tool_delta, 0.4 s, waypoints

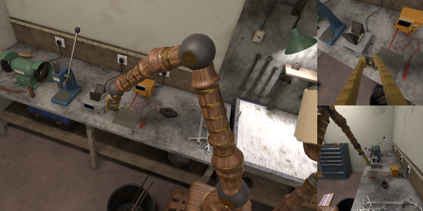R -177 1082 1084, -15 87 47, 96 1 29, 30. Camera 1227, 8 69 72, 99 -12 0

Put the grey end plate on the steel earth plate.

R482587544503499492470
